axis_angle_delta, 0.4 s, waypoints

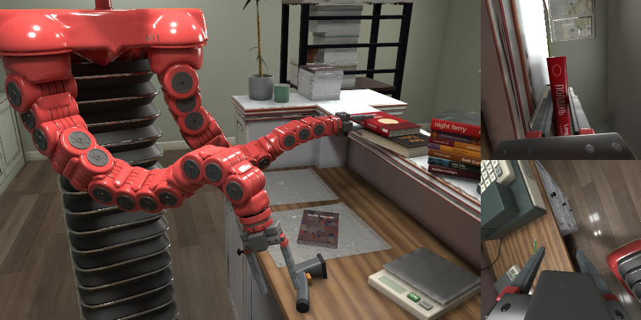R 591 217 210, 34 18 -92, -62 -70 -37, 64. L 116 894 370, 12 99 -1, 0 0 100, 25. Camera 1202 -182 778, -83 42 -36, 45 89 0

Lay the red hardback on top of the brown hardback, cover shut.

right position: 0.0 0.0 0.0
left position: -0.5 0.0 4.2; rotation: 0.68 -0.73 0.04 0.8; gripper: 0.0
